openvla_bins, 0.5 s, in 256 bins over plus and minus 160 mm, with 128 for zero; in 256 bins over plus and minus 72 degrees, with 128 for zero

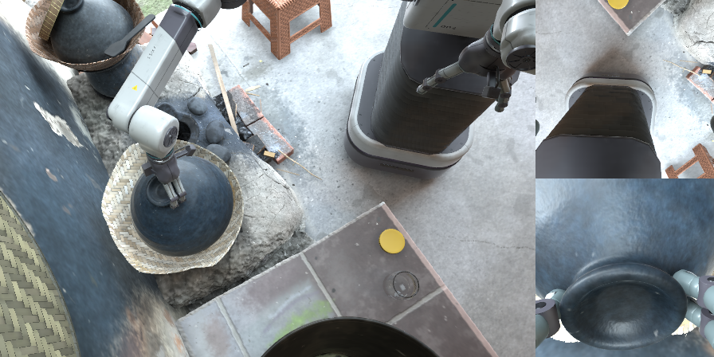R -257 23 924, -14 52 84, 60 72 -34, 79, tips 0 -50 145, 12 43 147, -12 49 147. L 389 -168 722, 8 33 94, -97 -21 15, 126, tips 0 75 145, 12 -74 147, -12 -74 147. Camera 1557, -7 -33 -94

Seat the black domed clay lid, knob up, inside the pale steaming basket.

130 137 151 128 128 128 129 128 128 128 128 128 128 128 128 128 128 128 128 128 128 128 255 128 128 128 128 128 128 128 128 128
